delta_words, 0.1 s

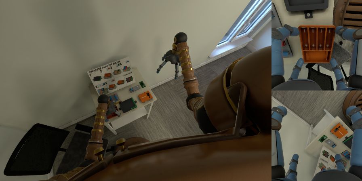R 290 771 651, 0 100 0, -93 0 -37, 195, tips 0 -110 179, 109 0 179, 0 109 179, -109 0 179. L -227 1021 335, 0 100 0, 93 0 -38, 132, tips 0 77 179, 73 -1 179, 2 -74 179, -74 2 179. Base. Camera 1086, 0 87 49, 100 0 0

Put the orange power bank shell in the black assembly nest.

R right 0t500500500 L right 15 up 10 away 10 cw 18 close 15t500497500i495503500m497506500r507497500 B500500500
